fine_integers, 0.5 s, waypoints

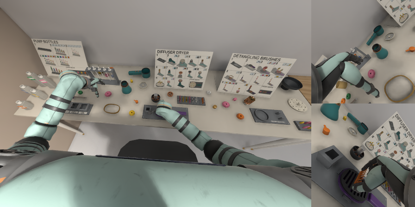R 413 -9 67, -1 0 -100, 100 -2 -1, 30, tips 13 10 105, 13 67 106, 5 37 59. L 455 381 202, -1 0 -100, -100 2 1, 81, tips 13 10 103, 18 -89 104, 3 -89 105. Base. Camera 68 6 722, 51 3 -86, 7 -100 0
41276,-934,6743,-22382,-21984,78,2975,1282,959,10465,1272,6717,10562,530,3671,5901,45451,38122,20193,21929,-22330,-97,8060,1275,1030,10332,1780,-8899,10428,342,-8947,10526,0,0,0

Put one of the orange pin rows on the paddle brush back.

41370,-886,5728,-22519,-22118,178,1542,1283,1299,10456,1297,6433,10541,528,3663,5955,45445,38151,20185,21935,-22337,-108,8060,1275,1029,10333,1781,-8898,10428,342,-8946,10526,-2,-55,6
